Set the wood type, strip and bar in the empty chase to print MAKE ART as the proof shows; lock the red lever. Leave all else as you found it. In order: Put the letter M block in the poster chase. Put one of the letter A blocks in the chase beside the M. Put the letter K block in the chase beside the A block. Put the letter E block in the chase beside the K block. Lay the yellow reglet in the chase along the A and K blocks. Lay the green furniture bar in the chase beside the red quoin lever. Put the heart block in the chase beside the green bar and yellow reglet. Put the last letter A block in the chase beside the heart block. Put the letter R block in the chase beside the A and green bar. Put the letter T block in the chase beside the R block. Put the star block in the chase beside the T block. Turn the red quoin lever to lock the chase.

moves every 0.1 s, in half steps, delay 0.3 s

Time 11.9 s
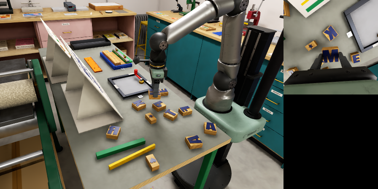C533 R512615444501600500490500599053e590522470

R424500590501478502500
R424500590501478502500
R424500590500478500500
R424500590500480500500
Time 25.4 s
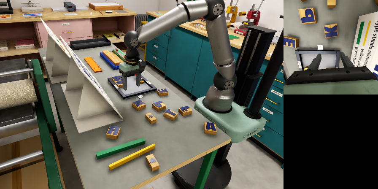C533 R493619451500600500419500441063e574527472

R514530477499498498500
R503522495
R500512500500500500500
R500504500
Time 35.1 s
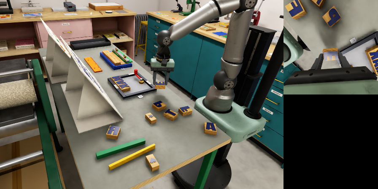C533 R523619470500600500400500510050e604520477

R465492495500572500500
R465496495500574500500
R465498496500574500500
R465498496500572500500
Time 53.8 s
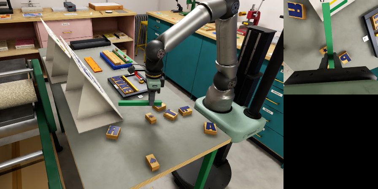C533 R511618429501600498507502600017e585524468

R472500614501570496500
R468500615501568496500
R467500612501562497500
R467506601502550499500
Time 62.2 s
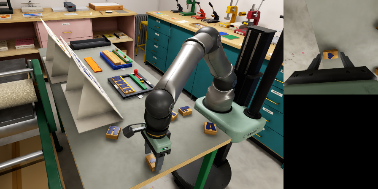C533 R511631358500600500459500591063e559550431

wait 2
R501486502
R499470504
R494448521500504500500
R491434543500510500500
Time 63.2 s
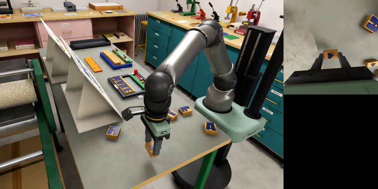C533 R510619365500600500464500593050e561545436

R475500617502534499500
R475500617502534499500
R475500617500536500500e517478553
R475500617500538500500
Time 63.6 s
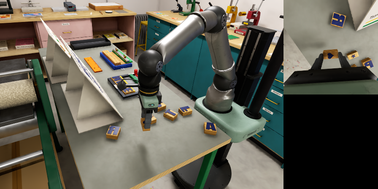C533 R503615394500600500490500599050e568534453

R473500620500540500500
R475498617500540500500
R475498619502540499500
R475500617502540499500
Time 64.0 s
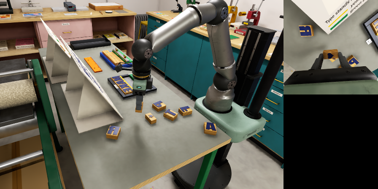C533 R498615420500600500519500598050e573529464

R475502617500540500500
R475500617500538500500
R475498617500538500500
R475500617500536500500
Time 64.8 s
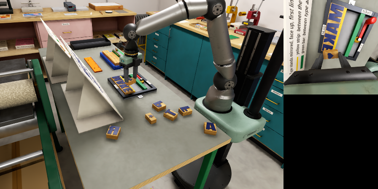C533 R486615473500600499571500570050e572528476

R479512603501524502500
R483522583502518499500
R488528548502510499500
R495528516
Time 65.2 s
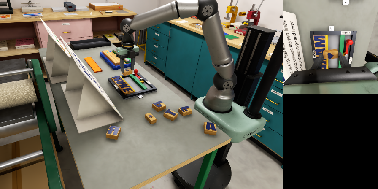C533 R481616499500600500585500553050e566531482

R501520502
hold
R500502500
hold
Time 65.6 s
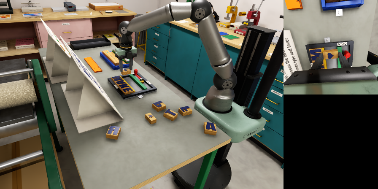C533 R480621505500600500587500549050e563533484

hold
hold
R500508500
R500518500
R500522500
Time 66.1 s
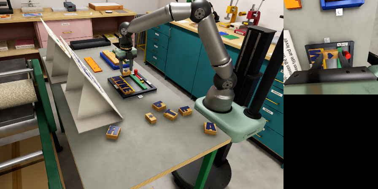C533 R480622505500600500587500549050e563533484

R500524500
R499522503
R497516505
R497510503
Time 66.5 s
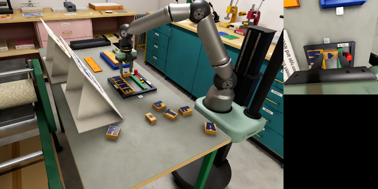C533 R480625505500600500587500549050e562534484

R498508501
R500504500500500500500
hold
hold
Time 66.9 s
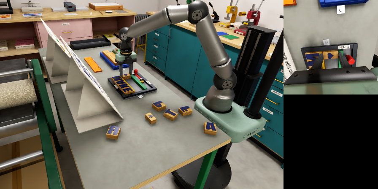C533 R479629506500600500587500549050e560535485

R500500500500500500510
R500500500500500500504
hold
R497500499
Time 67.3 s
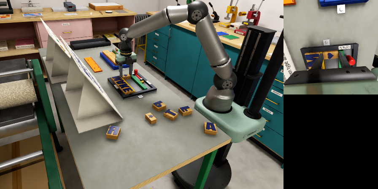C533 R479629506500600500587500549051e560535485

R501496502
R500484500
R503472495
R509460468
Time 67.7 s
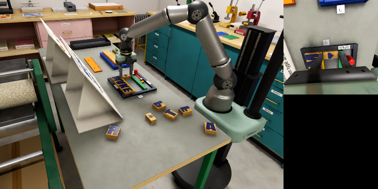C533 R479629506500600500587500549054e560535485

R518454438
R533470412
R549490398e553472475
R561500396
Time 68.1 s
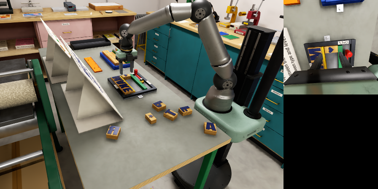C533 R481621499500600500587500549054e565532482

R569500400500498500500
R573500401500490500500
R577500406497482499504
R580500409497478499500
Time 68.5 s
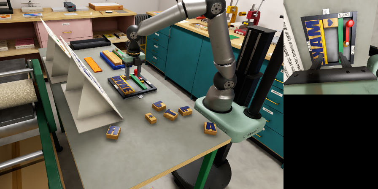C533 R492619479500600500587500549054e574527477

R583500410500474500505
R588500413500470500500
R588500415499470498500
R589500417499470498500
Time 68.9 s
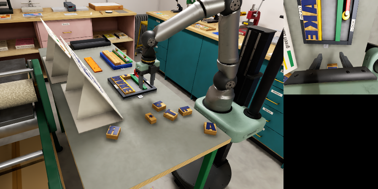C533 R510619458500600500579500561062e589522474

R589500417499468498500
R589498419500468500500
R592500420500468500500
R594500421499468498500
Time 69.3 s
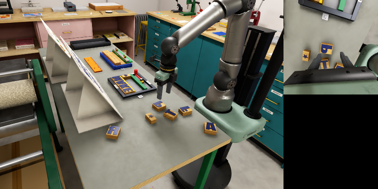C533 R532619437500600500560500580062e604520474

R593500422499470498500
R593500422499472498500
R593502424499474498500
R584512433498478501500
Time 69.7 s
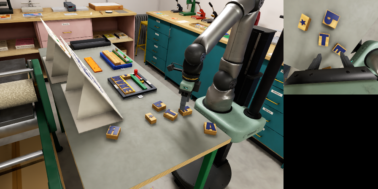C533 R553619419500600501539500592062e612520474

R569524446498484501500
R538530469499492498500
R513528489
R502520499
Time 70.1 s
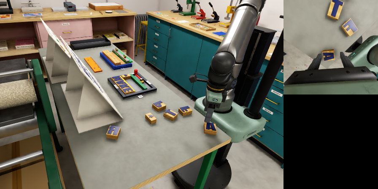C533 R572622404499600500523500597062e612520473

hold
R497502499
hold
hold
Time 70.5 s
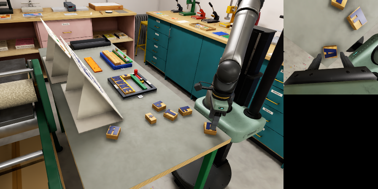C533 R574627403500600500522500598062e609520471

hold
R500508500
R500516500
R500520500
R500518500
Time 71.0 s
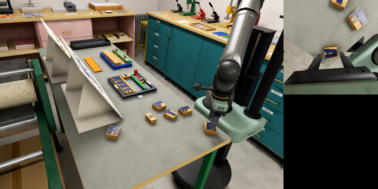C533 R574627403500600500522500598062e609520470

R500512500
hold
R500502500
R500500500500500500479
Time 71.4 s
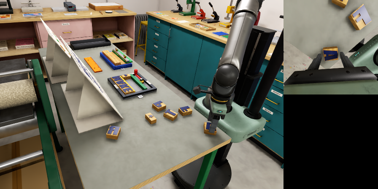C533 R574630403500600500522500598062e607520469

hold
hold
hold
hold
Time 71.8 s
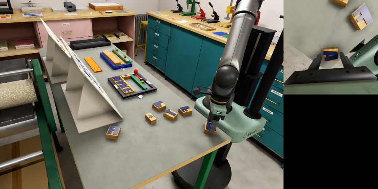C533 R574631403500600500522500598050e607520469

hold
R500486500
R497468503500498500500
R483444518500490500500
R464430537500480500500
R442440561500466500500
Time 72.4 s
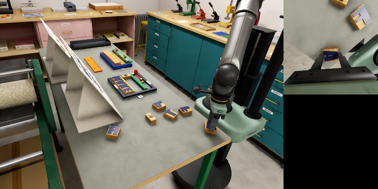C533 R573628403500600500521500598049e609520470

R425462581500452500500
R416482590500444500500
R414494591503438501500
R412500591503434501500
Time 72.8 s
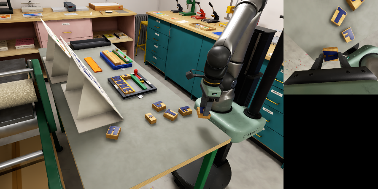C533 R561615416500600499496501600049e617520477

R412502593501430502500
R412502593501426502500
R412502593503424501500
R412502591503424501500
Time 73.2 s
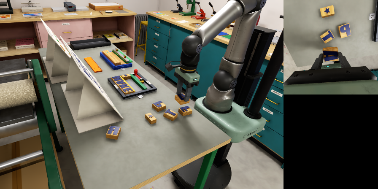C533 R542614436500600499448501586049e614520478

R412502591500426500500
R412502593500426500500
R412502593503426501500
R412500591503430501500
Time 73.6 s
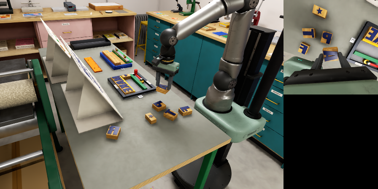C533 R522614457500600499410501543049e603520476

R410500592501432502500
R412502593501436502500
R414504591501442502500
R421512580500452500500
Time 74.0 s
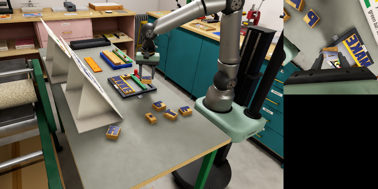C533 R503614477501600500400501490049e587523474

R435522567500462500500
R462530539501478502500
R485530513501492502500
R498520501
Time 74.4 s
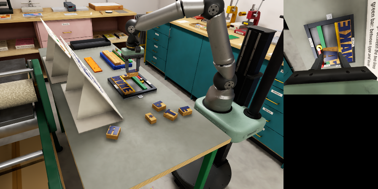C533 R486617496501600500411501455049e569529478

R500510500
hold
R499500498
hold
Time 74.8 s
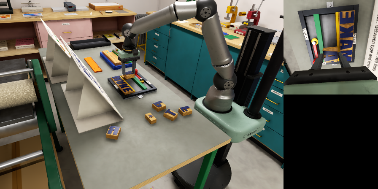C533 R484621498500600500413500451049e567531479

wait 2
R500510500
R499518498
R501522497
R502524499
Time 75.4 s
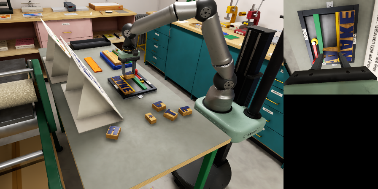C533 R484622497500600500413500451049e567531479

R499522503
R497516505498500501500
R499512504
R499508503
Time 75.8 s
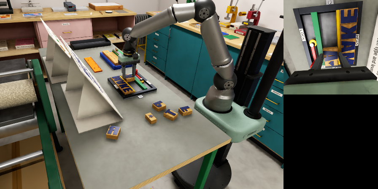C533 R484627497500600500413500452049e564532479

hold
hold
R500500500500500500510
R500500500500500500504
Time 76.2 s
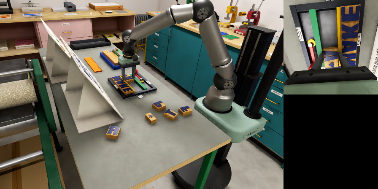C533 R484629498500600499413499452049e564533480

hold
hold
R500498500
R500486500
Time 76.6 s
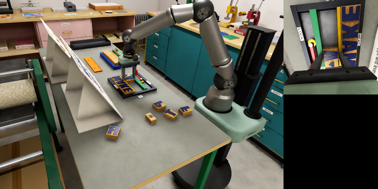C533 R484629498500600499413500452053e564532480

R503470495501502502500
R507458468501514502500
R511456436501530502503
R512472406501546502500
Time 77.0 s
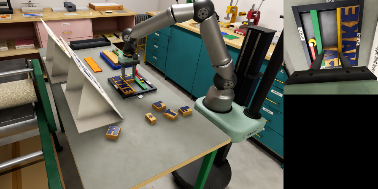C533 R484626498499600499412499452053e566531479

R515490388499560503505
R516500381499568503500
R515500382499572504503
R511500385497574505500
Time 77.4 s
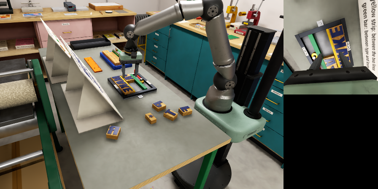C533 R487619478497600500401497484060e573528472

R506500389496576506500
R506500393495576504500
R503500392495576504500
R499500393496576506500
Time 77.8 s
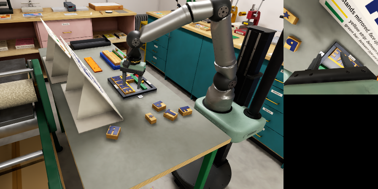C533 R489619453494600501408494539063e576527464

R495500392496574506500
R489500388494574506500
R484500385492574507500
R475502382491572505500
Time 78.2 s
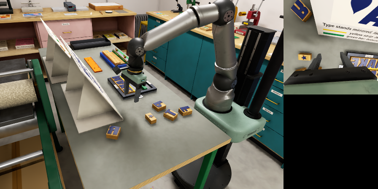C533 R489619428491600502445493583063e576530453

R464502388491566505500
R456512403493554504500
R455522426495542504500
R468530460497524503500
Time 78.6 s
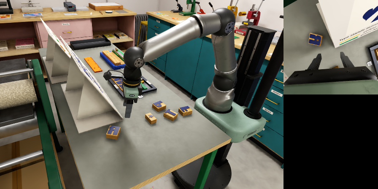C533 R484619403488599502497497600063e570539438

R487530487499510503500
R497518499
R500508500
hold
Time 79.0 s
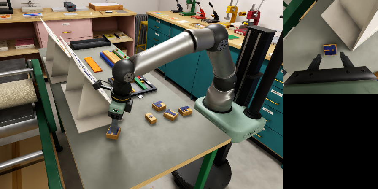C533 R477625392486599503518499598063e564548429

R500500500
hold
hold
hold
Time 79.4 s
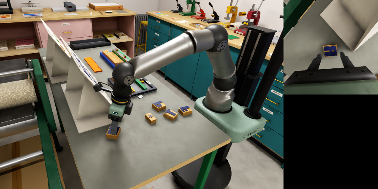C533 R477626392486599503518500598063e564548429

hold
R498508501
R498516501
R498520501
R500518500
R500512500
R500504500
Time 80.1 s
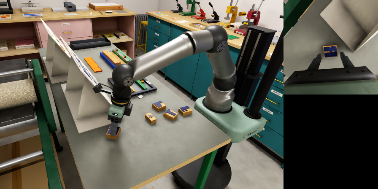C533 R477629392486599503518500598063e564548429

hold
R500500500500500500478
hold
hold
